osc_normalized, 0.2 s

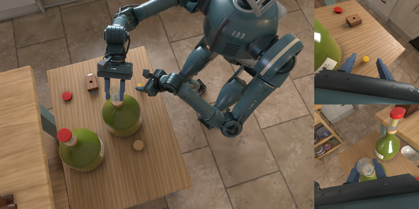R 594 -58 297, 52 49 -70, 68 -73 0, 37. L 429 -121 92, 23 -66 -71, -95 -32 -1, 60. Base. Camera 722 306 1144, -24 -27 -93, -76 65 1

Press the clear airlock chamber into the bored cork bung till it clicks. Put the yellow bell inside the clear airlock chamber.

[0.000, 0.004, -0.075, 0.000, 0.000, 0.000, 0.49, 0.000, 0.000, 0.000, 0.000, 0.000, 0.000, -0.09, 0.000, 0.000, 0.000]
